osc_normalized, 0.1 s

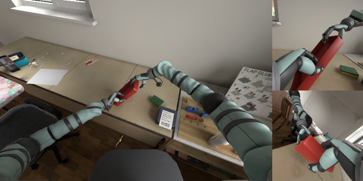R 542 -3 909, -4 29 -95, 15 95 29, 43, tips 13 12 104, 18 68 105, 3 67 105. L 483 79 849, 14 -81 -57, -97 0 -24, 0, tips 13 -34 104, 17 -44 105, 3 -43 103. Base. Head 0 48. Camera 109 1 1419, 61 0 -79, 0 -100 0

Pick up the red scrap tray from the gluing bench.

[0.000, 0.000, 0.000, 0.000, 0.000, 0.000, 0.13, 0.000, 0.009, 0.000, 0.000, -0.008, 0.000, 0.000, -0.009, 0.000, 0.000, 0.000, 0.000, 0.000, 0.000, 0.000, 0.99, 0.000, 0.000, 0.000, 0.000, 0.000, 0.000, 0.000, 0.000, 0.000, 0.000, 0.000, 0.000, 0.000, 0.000]
